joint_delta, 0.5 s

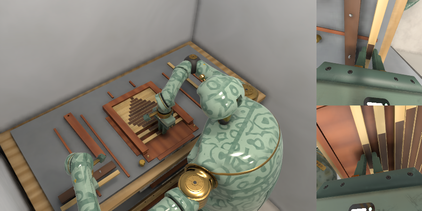R joints 99 25 -86 124 125 -114 67, 390 -55 41, -1 1 -100, 94 -34 -1, 17. L joints 102 74 -81 112 134 -116 -34, 466 366 78, -2 -6 -100, -93 37 0, 17. Torso joints 201. Base. Camera 41 663 1137, 31 -58 -76, -85 -52 5

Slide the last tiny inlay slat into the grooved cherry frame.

R494517509472497490459515 L555392479622533492744495 B500500500
